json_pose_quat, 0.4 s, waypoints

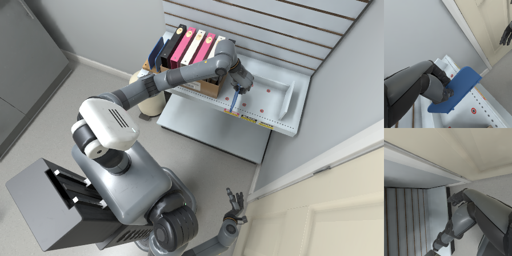R 351 -281 608, 60 78 -17, 38 -47 -80, 96, tips 17 -13 122, 29 106 123, 6 107 125, -18 107 121. L 625 15 924, 13 10 -99, -34 94 5, 0, tips 17 -39 123, 24 -53 124, 6 -51 124, -13 -50 120. Base. Camera 89 -254 1752, 28 30 -91, 73 -68 0
{"right": {"position": [0.351, -0.281, 0.608], "rotation": [0.515, -0.765, 0.009, -0.386], "gripper": 0.096, "thumb": [0.017, -0.013, 0.122], "index": [0.029, 0.106, 0.123], "middle": [0.006, 0.107, 0.125], "ring": [-0.018, 0.107, 0.121]}, "left": {"position": [0.625, 0.015, 0.924], "rotation": [0.071, -0.171, 0.982, 0.040], "gripper": 0.000, "thumb": [0.017, -0.039, 0.123], "index": [0.024, -0.053, 0.124], "middle": [0.006, -0.051, 0.124], "ring": [-0.013, -0.050, 0.120]}, "base": [0.000, 0.000, 0.000]}

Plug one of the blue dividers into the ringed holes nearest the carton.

{"left": {"position": [0.688, 0.064, 0.920], "rotation": [0.064, -0.141, 0.986, 0.058], "thumb": [0.021, -0.070, 0.107], "index": [0.022, -0.035, 0.114], "middle": [0.006, -0.037, 0.116], "ring": [-0.013, -0.048, 0.119]}}
